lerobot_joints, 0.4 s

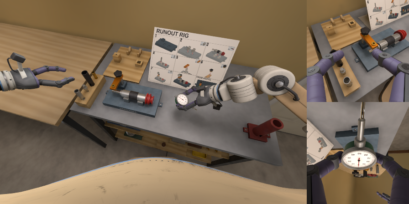R joints 35 42 -42 116 -65 -24 -22, 384 -131 973, 32 58 -75, -88 47 0, 46, tips 0 -30 145, 0 33 146. L joints 5 56 12 108 -64 5 145, 441 340 1080, 61 -61 -50, -71 -71 0, 50, tips 0 33 146, 0 -33 147. Torso joints 608. Base. Head -1 59. Camera 83 0 1462, 51 -1 -86, -1 -100 0
{"right_j1.pos": 34.7, "right_j2.pos": 42.2, "right_j3.pos": -42.2, "right_j4.pos": 115.9, "right_j5.pos": -64.9, "right_j6.pos": -24.3, "right_j7.pos": -21.8, "right_grip.pos": 37, "right_thumb_x.pos": 0.0, "right_thumb_y.pos": -30.2, "right_thumb_z.pos": 144.8, "right_index_x.pos": 0.0, "right_index_y.pos": 32.6, "right_index_z.pos": 145.6, "left_j1.pos": 4.7, "left_j2.pos": 56.3, "left_j3.pos": 12.5, "left_j4.pos": 107.7, "left_j5.pos": -64.2, "left_j6.pos": 4.7, "left_j7.pos": 145.5, "left_grip.pos": 39, "left_thumb_x.pos": 0.0, "left_thumb_y.pos": 33.4, "left_thumb_z.pos": 146.0, "left_index_x.pos": 0.0, "left_index_y.pos": -32.9, "left_index_z.pos": 146.6, "t1.pos": 608.3, "forward.pos": 0.0, "left.pos": 0.0, "turn_left.pos": 0.0, "pan.pos": -0.8, "tilt.pos": 59.1}

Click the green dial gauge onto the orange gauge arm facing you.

{"right_j1.pos": 47.2, "right_j2.pos": 37.0, "right_j3.pos": -54.4, "right_j4.pos": 97.1, "right_j5.pos": -72.7, "right_j6.pos": -10.4, "right_j7.pos": -42.9, "right_grip.pos": 25, "right_thumb_x.pos": 0.0, "right_thumb_y.pos": -2.2, "right_thumb_z.pos": 134.9, "right_index_x.pos": 0.0, "right_index_y.pos": -9.6, "right_index_z.pos": 128.5, "left_j1.pos": 4.6, "left_j2.pos": 56.3, "left_j3.pos": 12.6, "left_j4.pos": 107.8, "left_j5.pos": -64.2, "left_j6.pos": 4.7, "left_j7.pos": 145.4, "left_grip.pos": 39, "left_thumb_x.pos": 0.0, "left_thumb_y.pos": 33.4, "left_thumb_z.pos": 146.0, "left_index_x.pos": 0.0, "left_index_y.pos": -33.5, "left_index_z.pos": 146.8, "t1.pos": 608.7, "forward.pos": 0.0, "left.pos": 0.0, "turn_left.pos": 0.0, "pan.pos": -0.7, "tilt.pos": 59.1}
